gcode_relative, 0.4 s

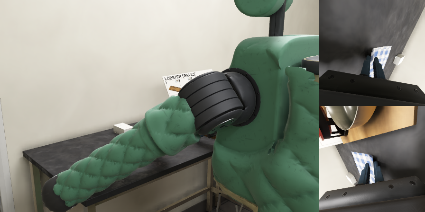R 609 -280 29, 70 2 -71, -71 -1 -70, 13. L 604 -1 28, 70 0 -71, 71 2 70, 10. Base. Camera -460 851 583, 74 -62 -25, -64 -77 -1

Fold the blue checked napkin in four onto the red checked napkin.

T1 G91 G1 X-2.9 Y-0.5 Z3.4 A0.0 B0.0 C0.0 S22.2
T2 G91 G1 X-3.3 Y0.1 Z3.3 A0.2 B0.1 C0.0 S22.5
